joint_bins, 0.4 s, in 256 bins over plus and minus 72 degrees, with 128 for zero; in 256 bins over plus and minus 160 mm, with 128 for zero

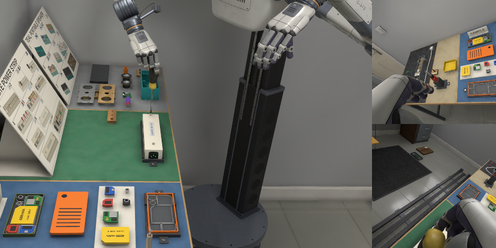R joints 80 46 -103 110 106 -42 -23, 407 -65 231, -26 6 -96, 19 98 1, 15, tips 15 26 124, 15 67 125, 6 45 63, -10 43 56, -22 41 51. L joints -8 75 40 120 78 -90 19, 427 454 467, 0 0 -100, -100 0 0, 96, tips 15 12 123, 21 -106 124, 4 -106 125, -13 -107 122, -28 -104 102. Torso joints 878. Base. Camera 1273 1106 846, -58 -65 -49, -78 62 10

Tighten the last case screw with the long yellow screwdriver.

129 136 121 147 56 139 225 2 128 128 128 128 128 128 128 128 128 128 128 128 128 128 128 128 128 128 129 128 128 128 255 128 128 128 128 128 128 128 128 128 128 128 128 128 128 128 129 128 128 128
